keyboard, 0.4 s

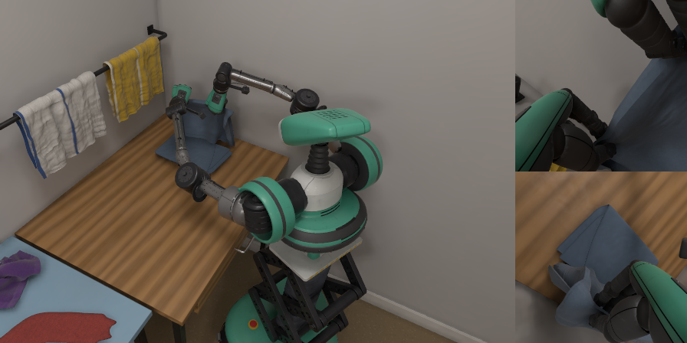R -75 891 1349, 11 71 69, -41 67 -62, 1, tips 14 35 124, 22 51 126, 2 50 126, -13 47 122, -28 49 109. L -244 891 1413, -18 72 67, -19 65 -74, 3, tips 18 -32 125, 21 -50 126, 8 -50 127, -13 -47 121, -28 -88 110. Base. Camera 1952, 6 67 74, 100 -9 0

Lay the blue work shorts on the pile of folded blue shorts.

R> a11 f23 s20 k3 e1 j1 x1 L> a10 f22 s20 k3 e3 l1 x3
